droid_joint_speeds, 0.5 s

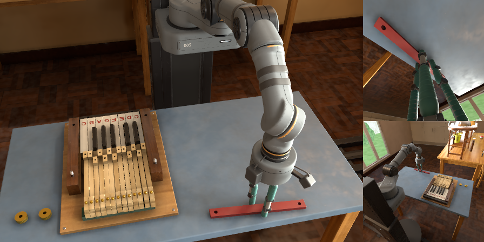R joints -26 26 67 58 -18 64 77, 692 65 16, 0 -1 -100, -100 8 -1, 35. Torso joints 717. Base. Camera 1219 -251 840, -72 14 -67, 19 98 0

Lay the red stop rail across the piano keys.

[0.01, -0.02, -0.24, -0.03, -0.11, 0.34, -0.11, 0.79, 0.001, 0.000, 0.000, 0.000]
